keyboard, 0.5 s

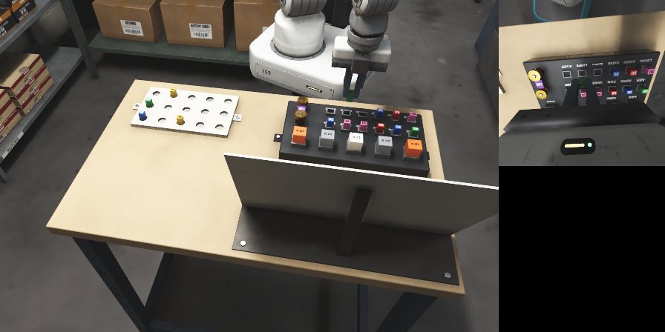R 221 557 694, -1 100 0, 98 1 -17, 13. Base. Camera 679, -1 76 65, 100 2 0

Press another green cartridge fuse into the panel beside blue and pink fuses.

> d27 f29 s5 x13
